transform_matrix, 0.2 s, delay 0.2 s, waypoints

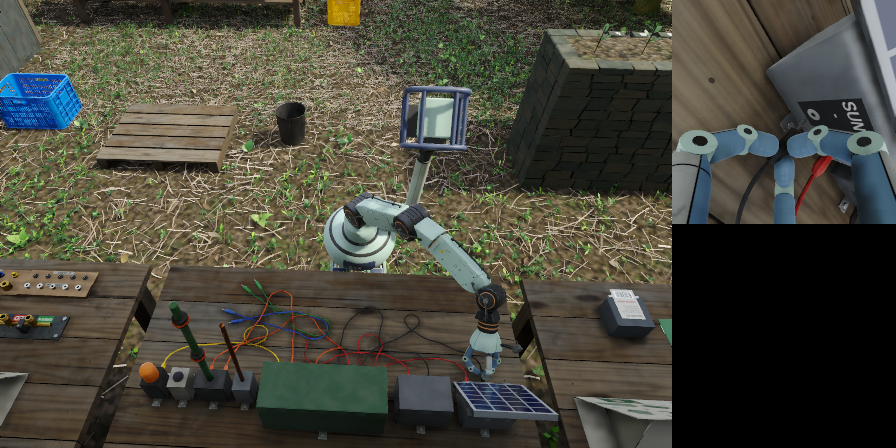R 676 367 39, 62 -3 -78, 35 -88 31, 10, tips 0 -14 132, 10 6 132, -11 7 132. Base. Camera 1264 -62 1359, -67 -2 -74, -3 100 0
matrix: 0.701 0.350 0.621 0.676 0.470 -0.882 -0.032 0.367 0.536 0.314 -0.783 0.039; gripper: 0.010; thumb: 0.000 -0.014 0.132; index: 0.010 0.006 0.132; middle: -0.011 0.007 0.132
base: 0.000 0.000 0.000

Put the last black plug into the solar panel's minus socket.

matrix: 0.676 0.346 0.650 0.680 0.474 -0.880 -0.025 0.366 0.564 0.325 -0.759 0.040; gripper: 0.000; thumb: 0.000 -0.009 0.128; middle: -0.005 -0.001 0.126
base: 0.000 0.001 0.000
